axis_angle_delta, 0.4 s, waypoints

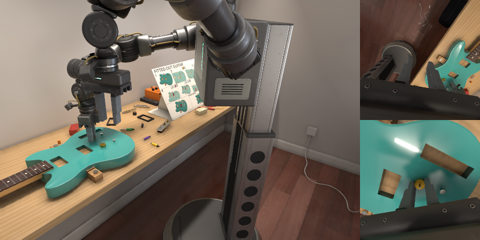R 570 19 63, 0 0 -100, -4 -100 0, 21. L 400 350 309, 0 0 -100, 92 -38 0, 31. Base. Camera 255 898 560, -5 -90 -43, -100 5 3

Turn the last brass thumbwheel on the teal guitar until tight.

right position: 0.1 0.1 -0.1; rotation: 0.23 0.67 0.70 0.7; gripper: 3.6
left position: 0.1 0.0 0.0
base: 0.0 0.0 0.0
